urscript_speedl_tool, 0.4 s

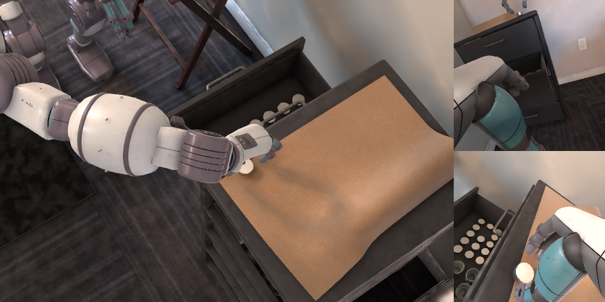R 78 1349 531, 0 100 0, 84 0 54, 56, tips 21 20 153, 30 96 155, 5 96 155. L -271 1546 996, 6 92 -39, -70 31 64, 119, tips 22 14 152, 30 -130 154, 6 -130 154. Camera 2190, 3 93 38, 100 -3 0

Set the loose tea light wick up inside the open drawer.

speedl(in_tool([0.000, 0.000, 0.024, 0.00, 0.00, 0.00]), a=5) # right
rq_move(135) # right
set_thumb([0.000, 0.000, 0.000]) # right
set_index([0.000, 0.000, 0.000]) # right
set_middle([0.000, 0.000, 0.000]) # right
speedl(in_tool([0.000, 0.000, 0.000, 0.00, 0.00, 0.00]), a=5) # left
rq_move(0) # left
set_thumb([0.000, 0.000, 0.000]) # left
set_index([0.000, 0.000, 0.000]) # left
set_middle([0.000, 0.000, 0.000]) # left
